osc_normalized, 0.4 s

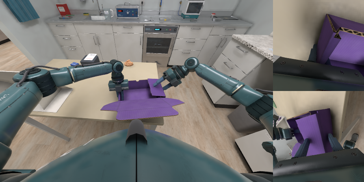R 500 -137 883, -7 70 -71, 6 -71 -70, 61. L 464 100 820, -27 -3 -96, 10 -99 0, 12. Base. Head 0 49. Camera 105 -1 1296, 66 0 -75, 0 -100 0

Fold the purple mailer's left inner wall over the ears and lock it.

[-0.012, 0.106, -0.046, -0.328, -0.029, 0.011, 0.21, 0.000, 0.000, 0.000, 0.000, 0.000, 0.000, 0.78, 0.000, 0.000, 0.000, 0.000, 0.000]
